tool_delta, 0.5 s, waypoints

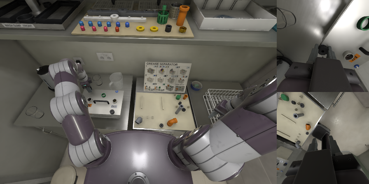R 404 544 194, 0 100 0, 69 0 -72, 42. L -397 718 508, -1 100 -1, 34 -1 -94, 31. Base. Camera 901, 0 83 55, 100 0 0

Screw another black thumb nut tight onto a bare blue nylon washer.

R500500500499500500500 L500501500500500503511 B500500500
